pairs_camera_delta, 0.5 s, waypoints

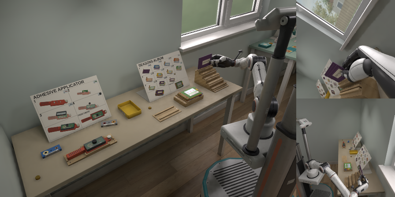R 523 -316 1847, -86 23 -46, -51 -45 73, 0, tips 20 57 176, 33 74 178, 6 75 177, -14 57 89, -30 56 80. Base. Camera 924, -4 -84 -54

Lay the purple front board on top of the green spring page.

position x=-4 y=-22 z=-38 rotation rx=-5.0 ry=+2.9 rz=-3.4 grip=+1 thumb thumb_x=+6 thumb_y=+37 thumb_z=-18 index index_x=-5 index_y=-22 index_z=-9 middle middle_x=+1 middle_y=-17 middle_z=-9 ring ring_x=+0 ring_y=+1 ring_z=-7 little little_x=+0 little_y=+2 little_z=-6 | base forward=+0 left=+0 turn_left=+0.0
